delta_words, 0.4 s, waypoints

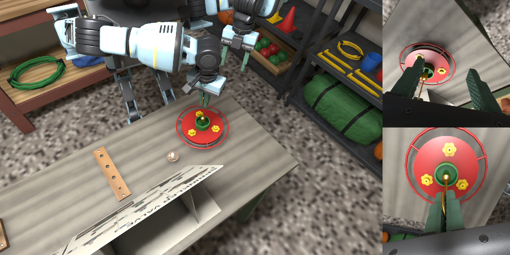R 54 664 552, 1 100 0, -89 0 46, 3. L 158 623 691, -10 97 -23, 92 0 -39, 62. Base. Camera 833, 1 83 56, 100 -1 0

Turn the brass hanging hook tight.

R left 1 down 3 near 1 ccw 28 open 44 L right 0 B500500500
